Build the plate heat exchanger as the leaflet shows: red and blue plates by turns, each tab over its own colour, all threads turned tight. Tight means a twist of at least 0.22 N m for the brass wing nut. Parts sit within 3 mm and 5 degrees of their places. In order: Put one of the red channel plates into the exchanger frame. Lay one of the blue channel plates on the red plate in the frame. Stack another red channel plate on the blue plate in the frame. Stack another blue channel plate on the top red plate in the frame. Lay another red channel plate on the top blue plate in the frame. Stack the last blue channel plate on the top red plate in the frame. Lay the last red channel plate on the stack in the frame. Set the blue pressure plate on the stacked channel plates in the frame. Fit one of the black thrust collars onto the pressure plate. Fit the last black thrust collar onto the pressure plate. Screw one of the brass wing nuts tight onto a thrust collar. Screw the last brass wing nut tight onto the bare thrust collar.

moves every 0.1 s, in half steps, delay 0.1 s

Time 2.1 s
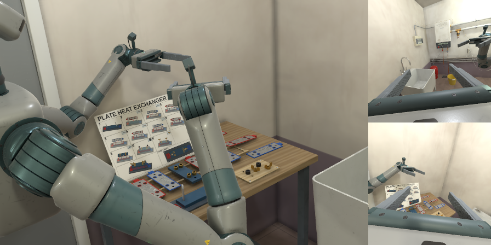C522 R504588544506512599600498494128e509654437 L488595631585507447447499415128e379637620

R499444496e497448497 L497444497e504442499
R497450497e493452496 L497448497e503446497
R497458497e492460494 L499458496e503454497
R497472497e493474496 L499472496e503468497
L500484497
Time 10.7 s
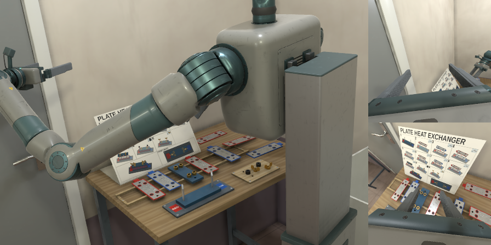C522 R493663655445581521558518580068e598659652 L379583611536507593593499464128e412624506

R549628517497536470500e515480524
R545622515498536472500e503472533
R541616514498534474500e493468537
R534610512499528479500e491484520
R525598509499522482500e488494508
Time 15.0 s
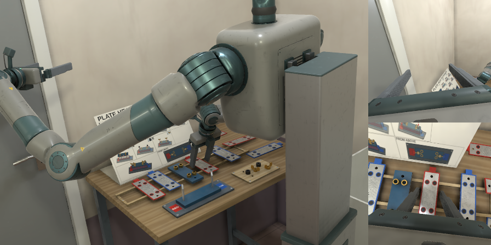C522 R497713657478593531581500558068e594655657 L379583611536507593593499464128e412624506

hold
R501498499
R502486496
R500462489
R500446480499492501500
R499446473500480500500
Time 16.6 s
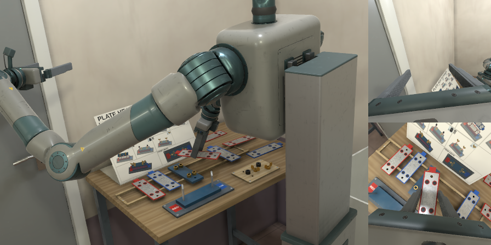C522 R494691637465593513536500593055e592646666 L379583611536507593593499464128e412624506

R496478429499450501500e478484515
R498486428499450501500e476488509
R498490425499450501500e474494505
R498496422500450500500e469496502
R498498422500450500500
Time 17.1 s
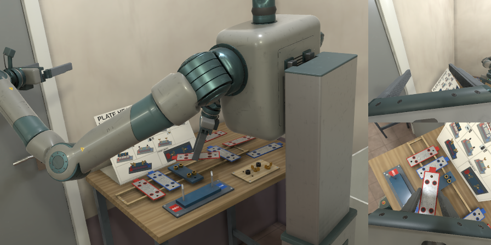C522 R493688625463593502505500600055e587643669 L379583611536507593593499464128e412625506

R498500422499450499500
R499500424499450499500
R499500426500450500500
R499500432500452500500
R500502436500454500500
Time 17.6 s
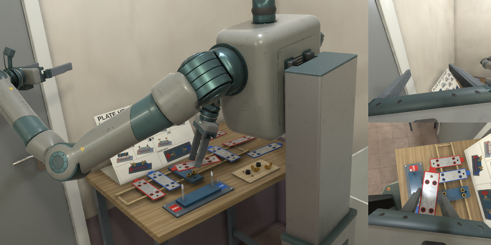C522 R492687609465593489469500595055e580643668 L379583611536507593593499464128e412624506

R500504436499460501500
R500510431499470501500
R499514438499480501500
R501518458
R500516480
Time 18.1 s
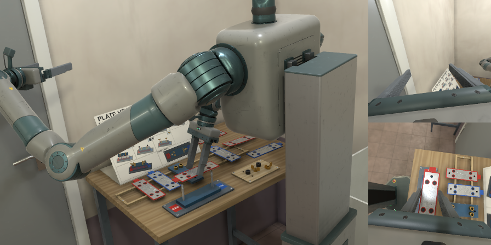C522 R492689594470593479443500582055e572645666 L379583611536507593593499464128e412624506

R503510494
hold
hold
hold
hold
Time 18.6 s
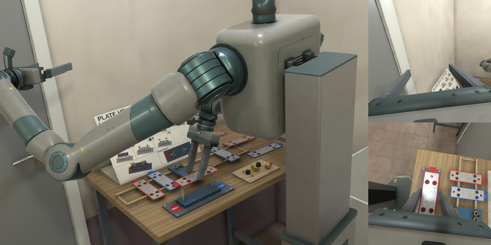C522 R491692591470593478441500581055e571646664 L379583611536507593593499464128e412624506

R503502500
R504506499500500497500
R504514499
R503518500
R503520500
R503522500
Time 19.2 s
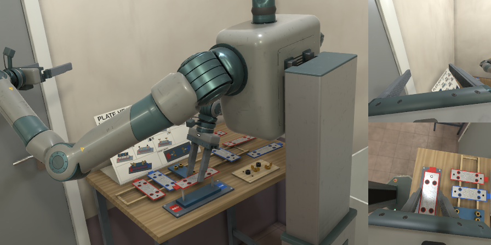C522 R492694591471593478441501581055e571647664 L379583611536507593593499464128e412624506

R503522500
R501522499
hold
hold
R503500500
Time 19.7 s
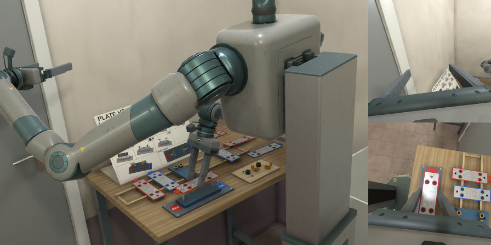C522 R491698591471593478441501581055e573648662 L379583611536507593593499464128e412624506

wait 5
R504500499
hold
hold
R503498500
hold
hold
R503520500
R503544500
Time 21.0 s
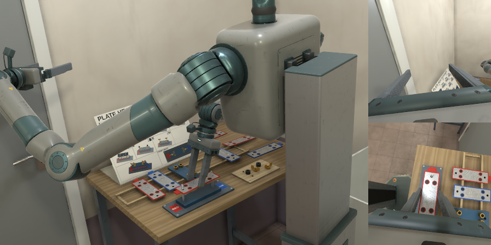C522 R492699591471593478441501581055e574649662 L379583611536507593593499464128e412624506

R503556500
R504550502
R503538500
R503526500
R503514500
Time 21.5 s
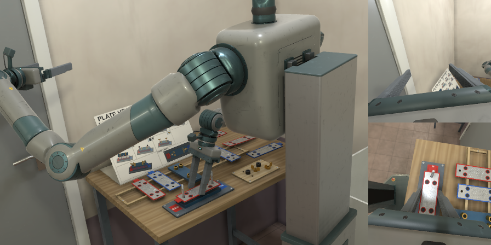C522 R492708591471593478441501581055e577651660 L379583611536507593593499464128e412624506

hold
hold
hold
R503500500500500500513 L530534505489494500460
R501494501 L555570511477490497460
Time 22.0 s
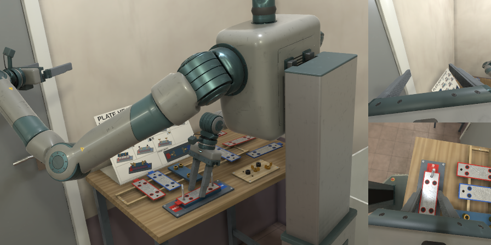C522 R492710591471593478441501581055e577652660 L379583611536507593593499464128e412624506

R500474511e488484517 L575598515469486496460
R494450525501502501500e487470529 L582606516466484496479
R487436556507502504500 L582610516465482495500
R478436584510504507500 L583610518465482495500e525536465
R473440605513506507500 L583610518466480496500
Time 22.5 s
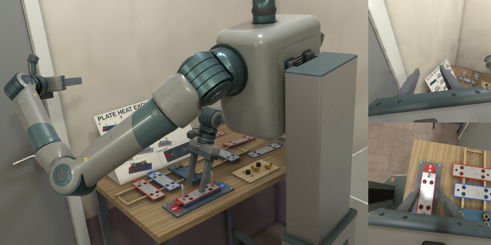C522 R491704595470593479442500581068e576648663 L392601614527525593596491474068e416632496

R470442617513506507500 L583610518466480496500
R469442618512506510500 L583610518466480496500
R470442619512506510500 L582610516469478496500
R470442619512506510500 L582610516469478496500e528538515
R469442618514506509500 L583610518469478496500e533542526
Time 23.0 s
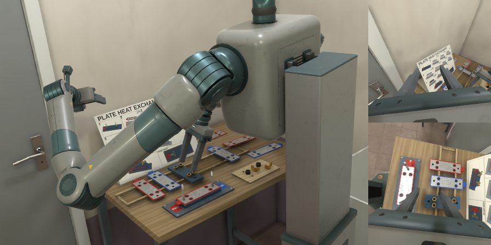C522 R484692618464592488445489583068e579637673 L408624618515546587598483492068e421639491

R469442618514506509500 L582610516468476498500e536544538
R467444619514508509500 L582610516468476498500
R467444619515508510500 L582610516469474499500
R469452618515508510500 L582608516472474499500
R473474605514506509500 L582610516472472499500
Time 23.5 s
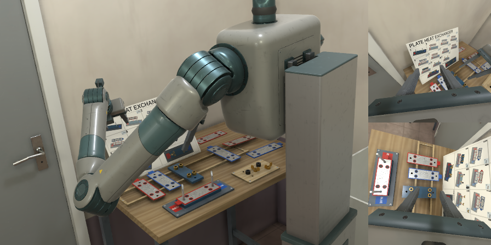C522 R477681643458591499450478584068e582626680 L425648622502565576598482513068e429648498

R478500587510504507500 L580610515472472499500
R487510556 L580608515470472501500
L582608516472472502500
L579608516472472502500
L580610515473472504500e566534570
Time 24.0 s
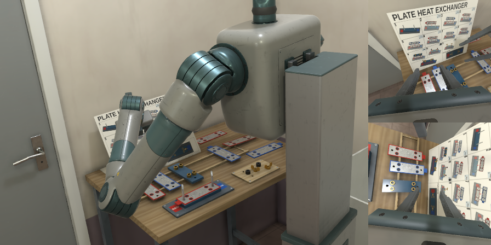C522 R473679659454589505454471584068e585623682 L441671626488579561593487535068e442659511

L576610513473470504500e539512565
L570610513476472504500e501484565
L555604511479476504500e476468559
L538596505484482504500e469468546
L521566499490488501500e478478529
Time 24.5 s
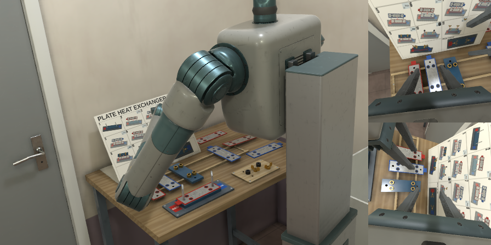C522 R473679660454588506454470584068e585623682 L456694629476588542584497555068e449661524

Le488488514
hold
hold
R500498497
hold
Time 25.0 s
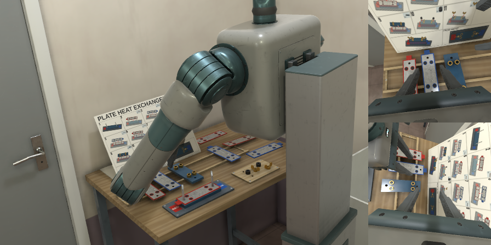C522 R473679660454588506454470584068e585623682 L459702629473589536581500559068e446658527

hold
hold
R497498494
L502496496
R497498494
hold
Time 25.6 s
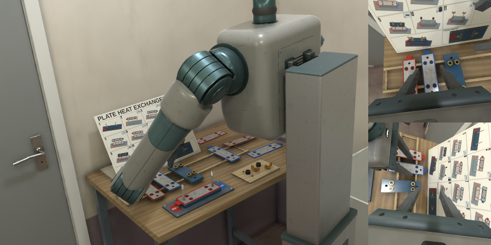C522 R473679659454588506454471584068e585623682 L459702629473589536581500559068e446658527

hold
hold
L497516494501500501500e493496496
L496534493e487492493
L494546494e485492493
L496544496e487492495
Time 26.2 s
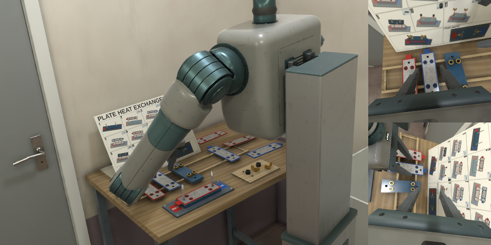C522 R473679659454588506454470584068e584623682 L459705629473589537581500559068e445658527

L499536496e492494500
L500526497e494494500
L500516497e496496501
hold
hold
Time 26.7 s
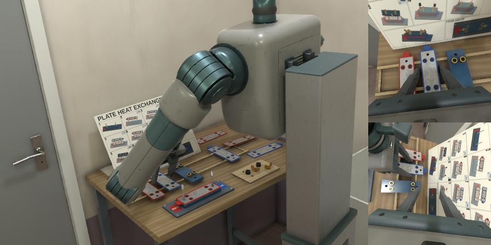C522 R473679659454588506454470584068e584623682 L458712629473589537581500559068e443656526

hold
hold
L501498499500500500474
hold
hold
hold
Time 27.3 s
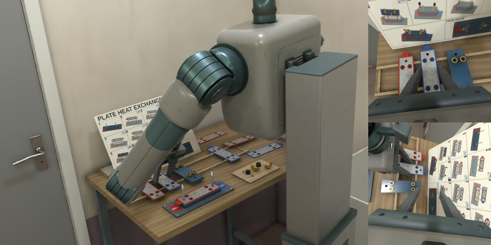C522 R473679659454588506454471584068e584623682 L458712629473589537581500559055e443656526

L503484494
L506462492e477478511
L510446488500506500500e460462510
L516446485500518500500e452458502
L519452482500532500500
L523458481500542500500
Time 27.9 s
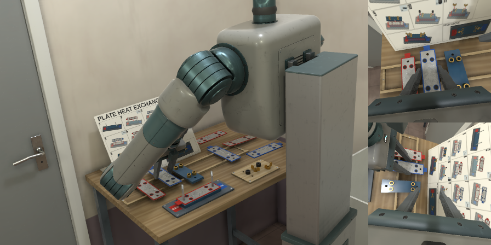C522 R473679659454588506454471584068e584623682 L459707628473589537582500558055e438652527

L526458478500546500500
L530456477500548500500
L530456474500550500500
L532456473499550499500
L533458471499550499500
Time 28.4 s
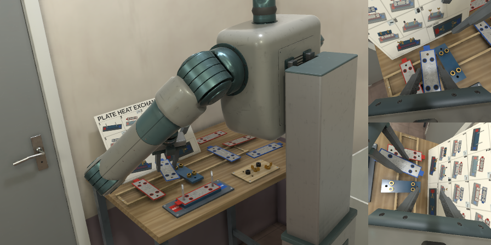C522 R473679659454588506454471584068e584623682 L465697624487589544596501528055e429645522

L535460470500550497500
L538466467501550499500
L541470464500550500500
L542476463500550500500
L543480461500550500500e479476481
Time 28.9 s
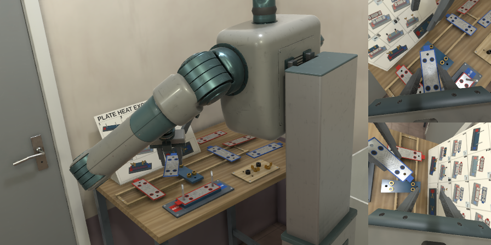C522 R473679659454588506454471584068e584623682 L471690618502589546600500496055e422637517

L543486459500550500500
L545488457500550500500
L545494457500550500500
L546496456499550499500
L545500457499548499500
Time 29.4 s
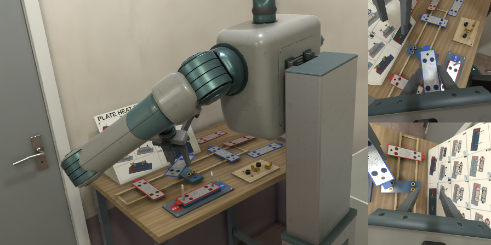C522 R473679659454588506454470584068e584623682 L481687610519589542591501458055e418632514

L543500459499548499500
L542500460501548499500
L538502461501546499500
L541504459500540500500e491484505
L546510453500532500500e497494503
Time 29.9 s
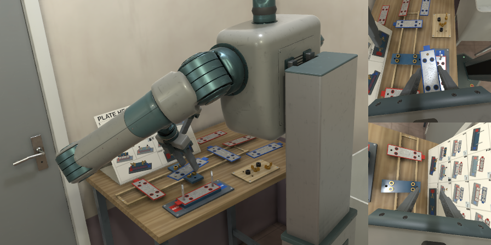C522 R473679659454588506454471584068e584623682 L489687602532589533571501429055e415629513

L544516456500522500500
L531518468
L515516483
L506510494499502499500
L501504499
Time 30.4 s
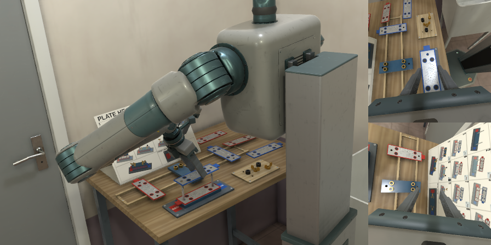C522 R473679659454588506454470584068e584623682 L496690595537589528559501419055e416629512

hold
hold
hold
L500502497501500501500
L500508497
L502516496
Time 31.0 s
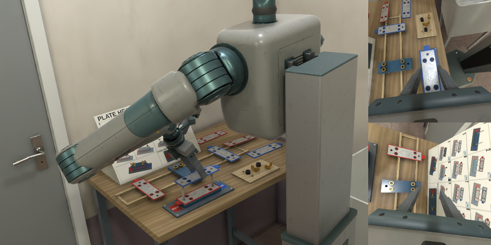C522 R473679659454588506454471584068e584623682 L496691595537589527559500419055e416629513

L500520497
L500522497
L500522497
L501522499
L501520499
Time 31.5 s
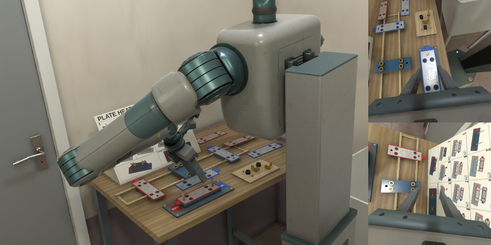C522 R473679659454588506454471584068e584623682 L496695594537589527559500419055e417631511

L501514499
hold
hold
hold
hold
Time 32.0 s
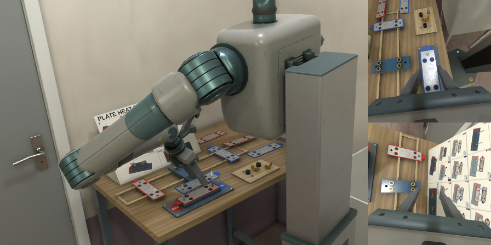C522 R473679659454588506454470584068e584623682 L496699594537589527559500419055e418633511

L501518499
L501536499
L501548499
L500546497
L500536497
L500526497
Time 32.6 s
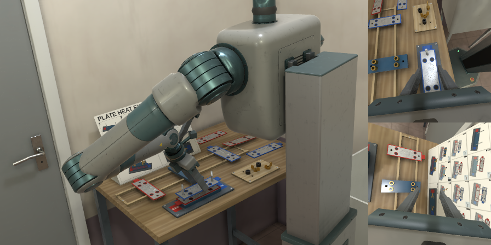C522 R473679659454588506454471584068e584623682 L496704595537589527559500419055e420636510

L501514499
L501506499
hold
hold
hold
R491504481496516498500 L501500499501500501513
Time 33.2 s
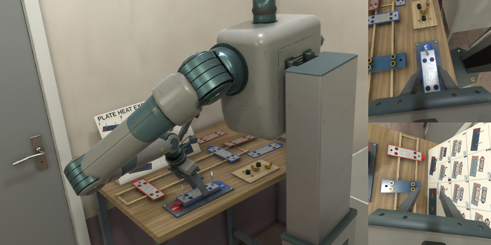C522 R473679659454588506454470584068e584623682 L496709594537589527559500419055e421637509

R480510464492530497500 L501494499
R469514450487542495500 L501466499e488484508
R466516447487546495500e426542468 L499432499501498501500e480468514
R466518444489546497500 L490398498501496504500
R466518444489546497500 L478384494503496509500
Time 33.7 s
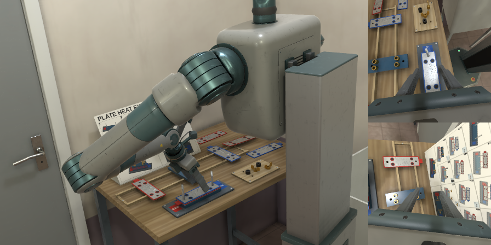C522 R468682652458590510474478594068e576629678 L496702595536589528559502420068e419635510

R467516443489546500500 L444398490504494516500
R467516445489548500500 L407424486505492520500
R467518445489548500500 L380452484505492523500
R466518444490548498500 L365470482505490523500e463436435
R466516444492548500500 L359482482505490523500e469440430
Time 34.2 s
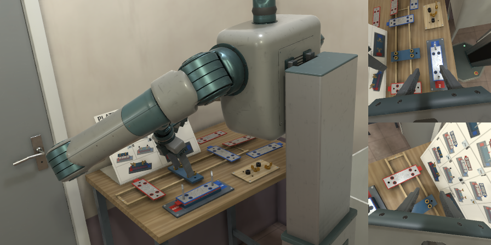C522 R461686641463592515506486599068e562638669 L480685593524592532563511423068e412624507

R467518445492548500500 L358486484505490523500e475446427
R467518445491548503500e433524445 L358486484506490524500e481448427
R469516447491548503500e432508454 L358486484506490524500
R469516447494548503500e430498461 L359486482506490524500
R469516450494546503500e432494463 L359486482505492523500
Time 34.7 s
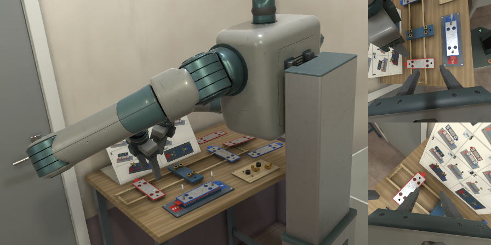C522 R453690630469593521540492591068e548645657 L451683589506592537565525428068e407612492

R471518453494546503500e434492463 L358486484505492523500
R473518454493546504500e440490463 L359484485505490523500
R476520457494544506500e444490465 L359486485506490524500
R477524458494542506500e446488466 L362484485508490526500
R478540460497540506500e447486468 L373488485507492521500
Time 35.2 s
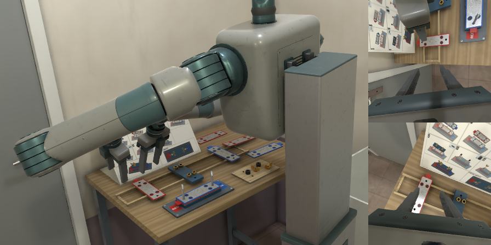C522 R447694621474593526565496576068e535643649 L424681586491591541565536433068e405604479

R478552463497538506500e450486468 L391490487504494516500
R487544474498528504500e464490476 L427494490501496510500
R493524487 L462496495
R500508494499506501500
R503500500
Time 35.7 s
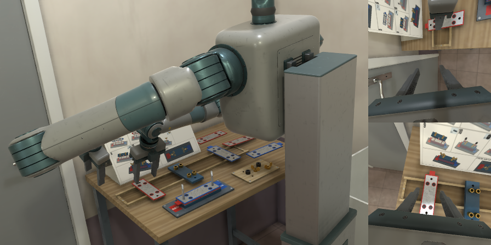C522 R443702614478593531581500558068e527641644 L403679584480588542563545436068e406601473

hold
hold
L503498500
R503498500
R504498502 L506498503
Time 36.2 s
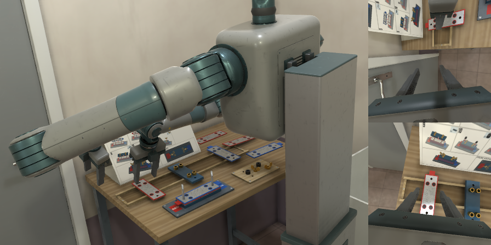C522 R443702614478593530581500558068e527641644 L403679584480588542563545437068e406601473

R506498503
hold
hold
hold
R503516500e496492501
R503534500e493486507
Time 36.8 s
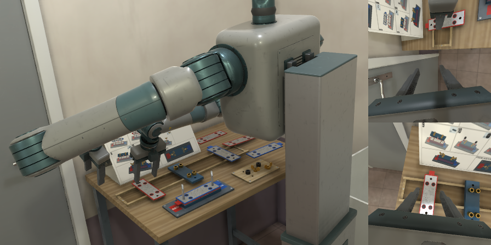C522 R443702614478593530581500558068e527641644 L403679584480588542563545436068e406601474

R504546502e488480508
R504544502e487480510
R504534502e490486504
R504526499e494496500
R503514500
